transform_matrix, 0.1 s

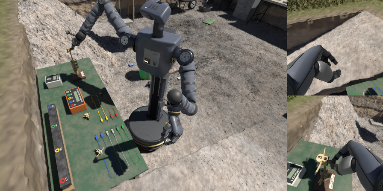R 154 -784 1066, 37 -32 -87, -63 -78 2, 0, tips 15 39 124, 16 54 125, 7 45 63, -10 43 56, -22 41 51. L 607 331 1128, 44 -26 -86, -46 -89 3, 8, tips 15 -30 124, 16 -63 125, 6 -44 74, -10 -40 66, -21 -39 60. Base. Camera 992 396 1831, -62 -31 -72, -48 87 4
right matrix: 0.684 -0.631 0.367 0.154 -0.545 -0.776 -0.318 -0.784 0.485 0.017 -0.874 1.066; gripper: 0.000; thumb: 0.015 0.039 0.124; index: 0.016 0.054 0.125; middle: 0.007 0.045 0.063; ring: -0.010 0.043 0.056; little: -0.022 0.041 0.051
left matrix: 0.768 -0.465 0.441 0.607 -0.388 -0.885 -0.258 0.331 0.510 0.027 -0.860 1.128; gripper: 0.008; thumb: 0.015 -0.030 0.124; index: 0.016 -0.063 0.125; middle: 0.006 -0.044 0.074; ring: -0.010 -0.040 0.066; little: -0.021 -0.039 0.060
base: 0.000 0.000 0.000

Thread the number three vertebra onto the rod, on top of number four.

right matrix: 0.684 -0.631 0.366 0.154 -0.545 -0.775 -0.318 -0.784 0.485 0.018 -0.874 1.057; thumb: 0.016 0.052 0.119; index: 0.018 0.042 0.120; ring: -0.010 0.044 0.055
left matrix: 0.768 -0.465 0.441 0.607 -0.388 -0.885 -0.257 0.331 0.510 0.027 -0.860 1.128; thumb: 0.015 -0.031 0.124; index: 0.015 -0.063 0.125; ring: -0.010 -0.041 0.066; little: -0.021 -0.039 0.059
